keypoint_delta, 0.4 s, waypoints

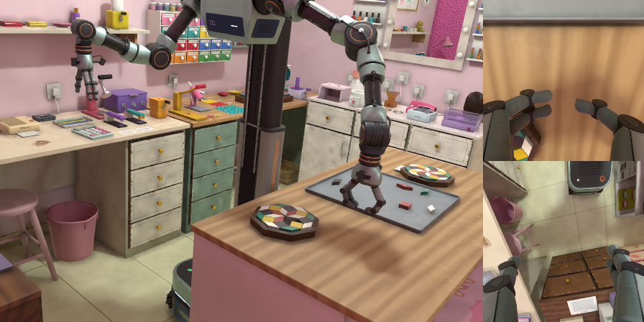R -565 389 1753, 0 100 0, 63 0 -78, 126, tips 0 -75 146, 12 74 147, -12 74 147. L 400 565 1253, 0 100 0, 72 0 -69, 30, tips 0 24 129, 12 -23 131, -12 -23 131. Base. Camera 629, 3 33 94, 100 -8 0

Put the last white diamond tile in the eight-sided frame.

R504498499499500501499501501t500500500i500500500m500500500 L504502500502499496495499503t500500500i500500501m500500500 B463530594
